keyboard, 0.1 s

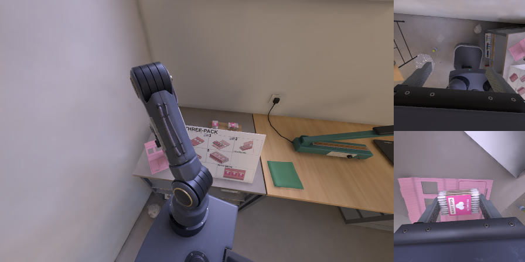R -187 704 426, -1 100 0, 52 1 -86, 74. L -471 228 -85, 0 100 0, 35 0 94, 110. Base. Head -70 51. Camera 777, 0 77 63, 100 0 0

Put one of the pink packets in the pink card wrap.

R> d3 f5 s7 e1 x6
